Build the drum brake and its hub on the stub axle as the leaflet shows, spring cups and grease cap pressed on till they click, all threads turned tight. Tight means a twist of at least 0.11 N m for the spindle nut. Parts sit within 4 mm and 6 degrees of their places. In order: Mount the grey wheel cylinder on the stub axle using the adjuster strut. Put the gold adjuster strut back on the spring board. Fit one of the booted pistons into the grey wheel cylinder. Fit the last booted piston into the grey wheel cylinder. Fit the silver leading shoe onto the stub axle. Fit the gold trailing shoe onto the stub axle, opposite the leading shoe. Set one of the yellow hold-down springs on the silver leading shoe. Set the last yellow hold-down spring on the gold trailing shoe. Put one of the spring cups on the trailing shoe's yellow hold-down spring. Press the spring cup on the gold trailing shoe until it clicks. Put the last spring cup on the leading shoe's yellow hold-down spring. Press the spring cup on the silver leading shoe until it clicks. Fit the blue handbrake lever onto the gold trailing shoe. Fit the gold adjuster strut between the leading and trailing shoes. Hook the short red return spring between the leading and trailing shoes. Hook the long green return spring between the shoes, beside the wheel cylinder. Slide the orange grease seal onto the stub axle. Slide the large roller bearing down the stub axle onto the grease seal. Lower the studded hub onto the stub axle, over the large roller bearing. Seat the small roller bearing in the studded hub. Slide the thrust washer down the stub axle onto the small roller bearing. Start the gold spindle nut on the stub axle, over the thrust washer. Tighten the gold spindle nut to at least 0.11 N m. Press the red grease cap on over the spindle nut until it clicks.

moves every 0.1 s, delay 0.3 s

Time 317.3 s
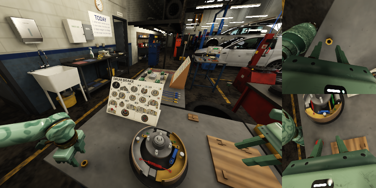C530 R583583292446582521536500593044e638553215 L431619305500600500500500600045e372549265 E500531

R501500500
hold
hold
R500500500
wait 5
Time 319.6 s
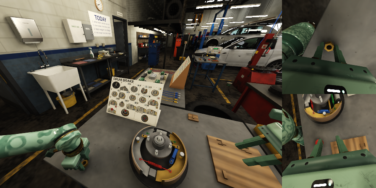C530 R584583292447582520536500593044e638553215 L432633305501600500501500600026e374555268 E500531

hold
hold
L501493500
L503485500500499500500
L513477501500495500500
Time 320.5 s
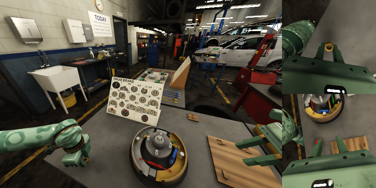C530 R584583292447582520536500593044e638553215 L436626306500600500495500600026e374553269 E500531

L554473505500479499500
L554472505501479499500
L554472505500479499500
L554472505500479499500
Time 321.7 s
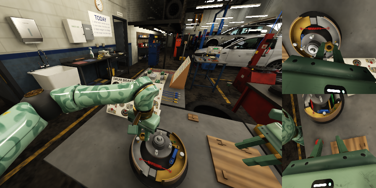C530 R584583292447582520536500593044e638553215 L505589312500600500415500553026e430542305 E500531

L511509502500495500500
L503507501
hold
hold
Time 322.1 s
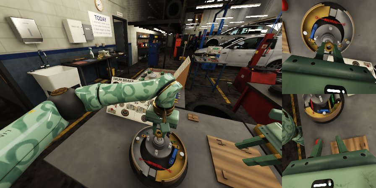C530 R584583292447582520536500593044e637553215 L520589313499600500407500536026e447541305 E500531

hold
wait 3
L500500500
L501502500500501500500
L501505500
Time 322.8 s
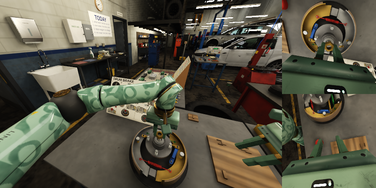C530 R584583292447582520536500593044e638553215 L520590314500600500406500535026e448542305 E500531

L501507500
L500507500
L500506499
L500504499
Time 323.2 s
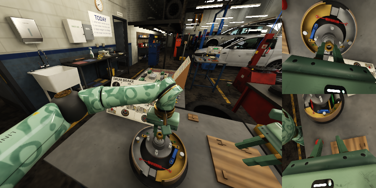C530 R584583292447582520536500593044e638553215 L521592314500600500407500536026e449543305 E500531

L499501500501500500500
hold
hold
hold
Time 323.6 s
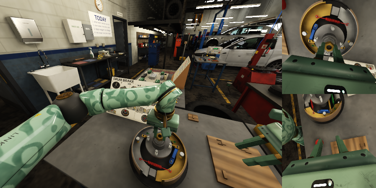C530 R584583292447582520536500593044e638553215 L521594314500600500407500536026e449544305 E500531

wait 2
L499501500501524500504e499500500
L499501500501547500500
L499501500500555500500
L499501501500556500500
L499501501501556500500
L500501501501556500500
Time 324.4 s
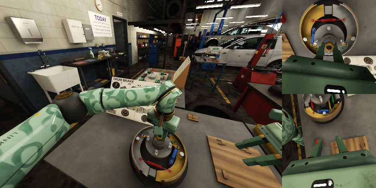C530 R584583293447582520536500593044e638553215 L521594314500600500425500566027e449543305 E500531

L500501501501556500500e500491499
L500501501501556500500
L500501501501556501500
L500501501501556501500e502493499
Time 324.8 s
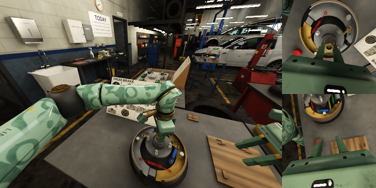C530 R584583293447582520536500593044e638553216 L521594314501600500499500600027e449537305 E500531

L500501501501556500500
L500500501501557500500
L501500501501557500500
L501500501501556500500
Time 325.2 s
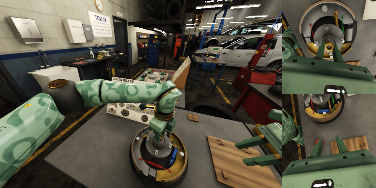C530 R584583293447582520536500593044e638553216 L521594314500600499574500567027e449534304 E500531

L501500501501556500500
L501500501501555500500
L501500501501543500500e500497499
L501500500501528500500
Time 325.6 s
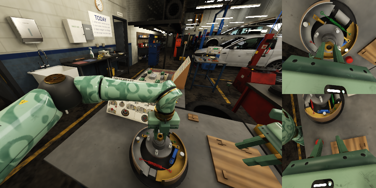C530 R584583292447582521536500593044e638553215 L521594314500600499599500489027e450530303 E500531

L501500500501514499500
hold
hold
L501500500501501500516
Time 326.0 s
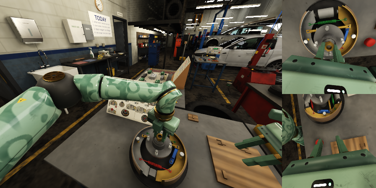C530 R584583293447582520536500593044e638553215 L521594314500600499573500432027e450528303 E500531

hold
L501500500
hold
L500500500500496499500
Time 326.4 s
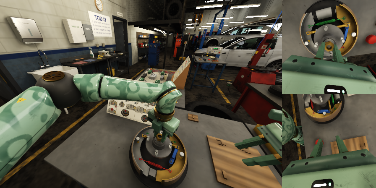C530 R584583293447582520536500593044e638553215 L521594314500600500570500429035e450528303 E500531

L500500500500475499500
L500500500500454500500
L500499500499445500500
L500499500500443499500e498508502
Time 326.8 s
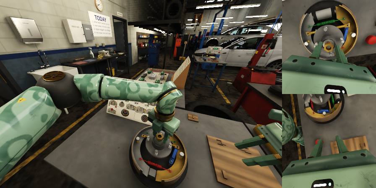C530 R584583293447582520536500593044e638553215 L521595314500600500572500430043e450528303 E500531

L499500500500444500500
L499500499500444500500
L499499499500443499500
L499500500500443499500e497512502
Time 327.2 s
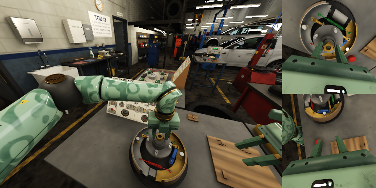C530 R584583293447582520536500593044e638553215 L521594314500600500600500501043e449530303 E500531

L499500500500443500500
L500500500500443500500
L500500499500442499500
L500500499500443499500
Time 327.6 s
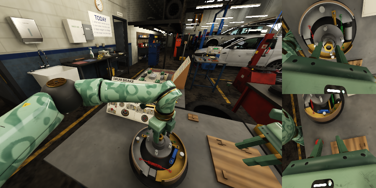C530 R584583292447582521536500593044e638553215 L521594314500600500564500577043e449534304 E500531

L499500499500443500500e500514501
L499500500500444500500
L500500499500443500500
L500500499500443500500
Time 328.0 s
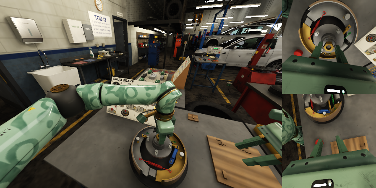C530 R584583292447582520536500593044e638553215 L521594314500600500482500598043e448538305 E500531

L500499499500443499500
L499500499500444499500e501515500
L499500500500443500500
L500500499500443500500
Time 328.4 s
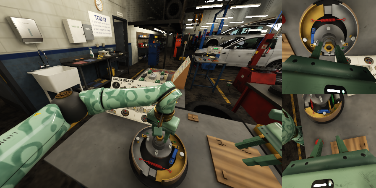C530 R584583293447582520536500593044e638553215 L521594314500600500413500549043e449544305 E500531

L501500499500443500500
L500500499500444500500
L500500500499444500500e501502500
L500500500500443499500e500496501
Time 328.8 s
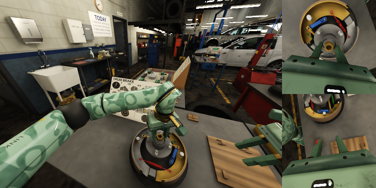C530 R584583293447582520536500593044e638553215 L521594314500600500406501465043e449550305 E500531

L500499500500443500500e500498500
L500499499500443500500e501501500
L500500499500443500500
L500500500500445499500
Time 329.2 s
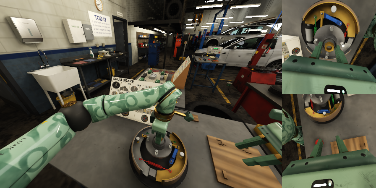C530 R584583292447582520536500593044e638553215 L521594314500600500466500406043e450552304 E500531

L500500500500457499500
L499500499500472500500
L499500500500486500500
L500499500
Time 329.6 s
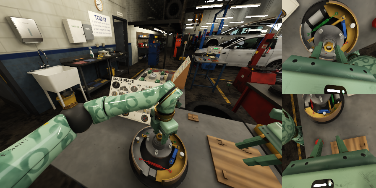C530 R584583292447582520536500593044e638553215 L521594314500600500549500413043e450554304 E500531

hold
hold
L500500499500500500480
hold
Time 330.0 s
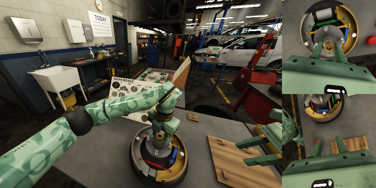C530 R584583292447582520536500593044e638553215 L521594314500600500570500429043e451556304 E500531

hold
hold
L500500500500513500494
L500500500500537500500
L500500500500552500500e497489501
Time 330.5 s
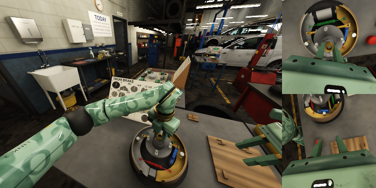C530 R584583292447582520536500593044e638553215 L521594314500600500570500429027e451556304 E500531

L500500500500556501500
L499499500500557501500
L499499500501558501500
L499499500501557501500
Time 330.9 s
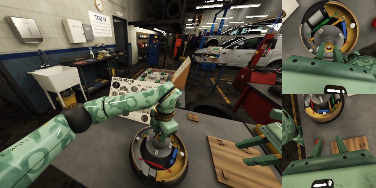C530 R584583292447582520536500593044e638553215 L521594314501600500530500405027e450553304 E500531

L499499500501556501500e500488501
L499499500501557501500
L499499500501558500500
L499499501501558500500
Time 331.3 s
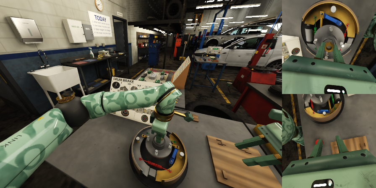C530 R584583293447582520536500593044e638553215 L521595314501600500446500416027e449547305 E500531

L499499501501557500500
L500499501501557500500
L500499501501557500500
L500499501501557500500
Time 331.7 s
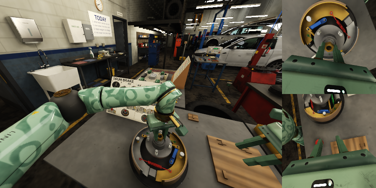C530 R584583292447582521536500593044e638553215 L521594314500600499401500487027e448541305 E500531

L500499501501557500500e501493499
L500499501501558500500
L500499501501557499500
L501499501501557499500
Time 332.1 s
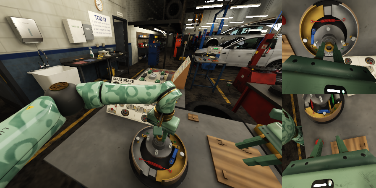C530 R584583292447582520536500593044e638553215 L521594314500600499426501568027e449535304 E500531

L501499501501557500500
L501499501501557500500
L501498501501558500500
L501498501501557500500
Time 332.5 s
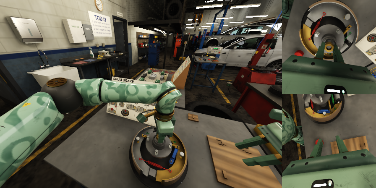C530 R584583292447582520536500593044e638553215 L521595314500600499505501600027e449532304 E500531

L501498500501557499500
L501498500501558499500e499496499
L501498500501557500500
L501498500501557500500
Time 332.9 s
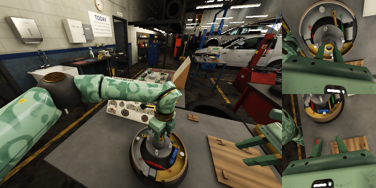C530 R584583292447582520536500593044e638553215 L521595314500600499580501560027e450528303 E500531

L501498500501557500500
L501498500501549500500
L501498500501536500500
L501498500501521500500
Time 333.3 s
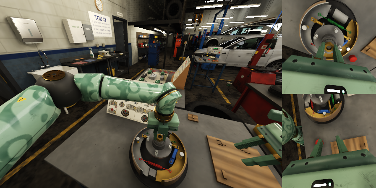C530 R584584293447582520536500593044e638553215 L521596314500600500597500477027e450527303 E500531

hold
hold
L501498500501500499500
hold
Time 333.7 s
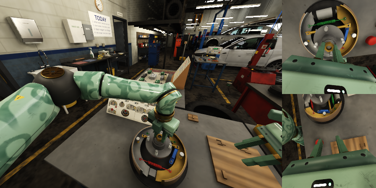C530 R584584293447582520536500593044e638553215 L521596314500600500570500429027e451525302 E500531

hold
L501498500500500500516
hold
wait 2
L499500499501487500500
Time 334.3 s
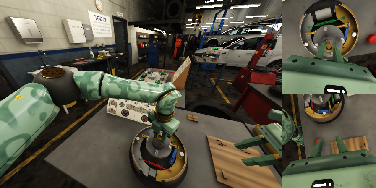C530 R584584293447582520536500593044e638553215 L521596314500600499569500427032e451525302 E500531

L499500499500464500500e498506502
L500500500500449499500
L500500501500445499500
L499499500500445500500
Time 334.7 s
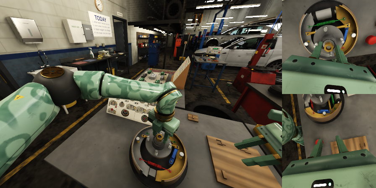C530 R584584293447582520536500593044e638553215 L521595314500600500574500433043e451525302 E500531

L499499499500445500500
L500500499500445499500
L500500500500445499500
L499500500500444499500e497508502
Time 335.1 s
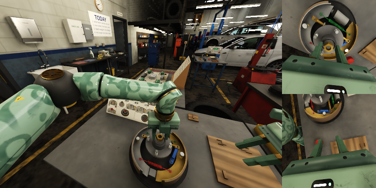C530 R584583292447582520536500593044e638553215 L521594314500600500600500507043e450527302 E500531

L499500499500445499500
L499500499499445500500
L500500500499445500500
L500500500500445500500e500511502
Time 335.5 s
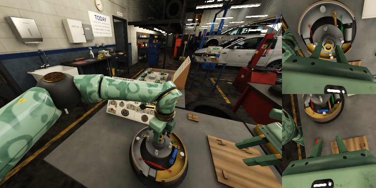C530 R584583292447582520536500593044e638553215 L521594314500600500561499579043e449530303 E500531

L500499499500445500500
L499499499500445499500
L499500499500445500500
L500500499500444500500
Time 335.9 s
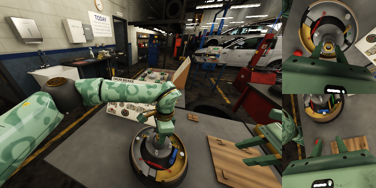C530 R584583292447582520536500593044e638553215 L521595314500600500482500598043e449533304 E500531

L500500500500445500500
L500500499500445500500
L500500499500445500500e501513501
L500499499500445500500
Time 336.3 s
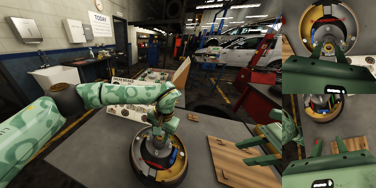C530 R584583292447582520536500593044e638553215 L521594314500600500414500552043e448537304 E500531

L500500500500445500500
L500500500500445500500
L500500499500445500500
L500500499500453500500
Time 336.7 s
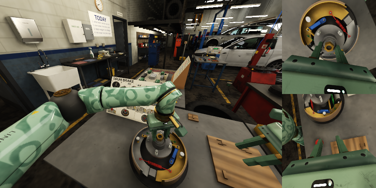C530 R584583292447582520536500593044e638553215 L521594314500600500405500470043e448542305 E500531

L500500500500466500500
L500500500500480500500
L500499499500492500500
hold
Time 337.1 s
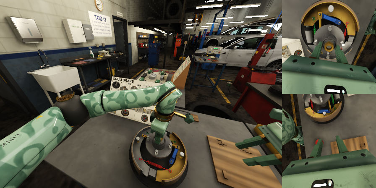C530 R584583292447582520536500593044e638553215 L521594314500600500455500411043e449547305 E500531

hold
hold
L499500500500500500480
hold
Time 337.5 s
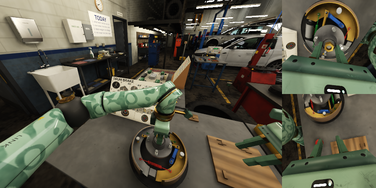C530 R584583292447582520536500593044e638553215 L521594314500600500472500404043e449548305 E500531

hold
hold
L500500500500513500494e501501500
L500500500500536500500
L500500500500550500500
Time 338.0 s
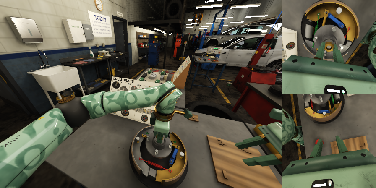C530 R584583292447582520536500593044e638553215 L521594314500600500472500404027e449548305 E500531

L499500500501555500500
L499500500501556500500
L499500500501555500500
L500500500501554500500
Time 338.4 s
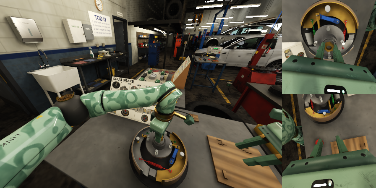C530 R584583292447582520536500593044e638553215 L521594314500600500433500426027e449545305 E500531

L500500501501555501500
L500500501501555500500e501492499
L500499501501556500500
L500499501501555500500
